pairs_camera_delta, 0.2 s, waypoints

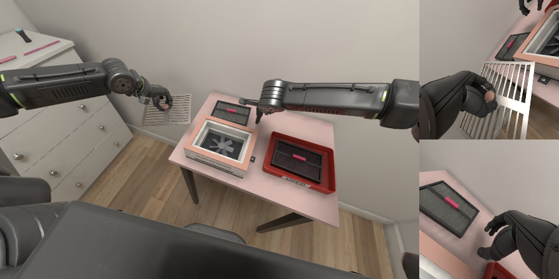R 192 -87 594, 0 58 82, 37 -76 54, 34, tips 13 16 105, 20 63 106, 5 62 106, -9 34 55, -19 34 49. L -175 -123 587, -1 57 82, -62 64 -45, 10, tips 14 -31 102, 23 -55 105, 4 -51 105, -8 -36 47, -18 -35 43. Base. Camera 1326, 0 -57 -82

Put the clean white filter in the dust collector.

R: position x=-47 y=-31 z=+42 rotation rx=+0.5 ry=-0.8 rz=-1.2 grip=+1 thumb thumb_x=+0 thumb_y=+0 thumb_z=+0 index index_x=+0 index_y=+0 index_z=+0 middle middle_x=+0 middle_y=+0 middle_z=+0 ring ring_x=+0 ring_y=+0 ring_z=+0 little little_x=+0 little_y=+0 little_z=+0 | L: position x=+0 y=+0 z=+0 rotation rx=+0.0 ry=+0.1 rz=+0.0 grip=-10 thumb thumb_x=+0 thumb_y=-5 thumb_z=-1 index index_x=-2 index_y=+5 index_z=-1 middle middle_x=+1 middle_y=+1 middle_z=-1 ring ring_x=+0 ring_y=+0 ring_z=+0 little little_x=+0 little_y=+0 little_z=+0 | base forward=+0 left=+0 turn_left=+0.0
